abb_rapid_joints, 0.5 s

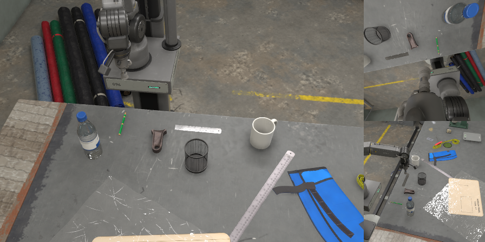R joints 10 5 24 95 -2 80 15, 462 92 327, 0 0 -100, 0 -100 0, 40. Torso joints 493. Base. Camera 1271 387 1104, -64 -9 -76, -13 99 -2
MoveAbsJ [9.7,5.1,24.1,95.2,-1.9,80.2,14.6], vmax, fine, tool0;
g_MoveTo 40.0;
Set_torso [492.8];
Set_base [0.0,0.0,0.0];

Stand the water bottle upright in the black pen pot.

MoveAbsJ [16.9,13.5,17.7,91.6,-4.2,75.6,1.4], vmax, fine, tool0;
